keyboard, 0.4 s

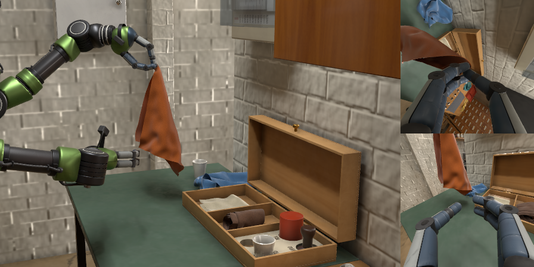R -196 378 1371, 51 16 84, 86 0 -52, 21, tips 0 -19 144, 12 18 146, -12 19 146. L -143 154 1590, 78 62 -12, 61 -79 -10, 0, tips 0 1 144, 12 -4 147, -12 -2 145. Base. Camera 586, 0 23 97, 100 0 0

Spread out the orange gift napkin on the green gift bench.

R> a17 r2 w45 i2 e4 l1 z5 thumb 0 -2 0 index 0 3 1 middle 0 1 1
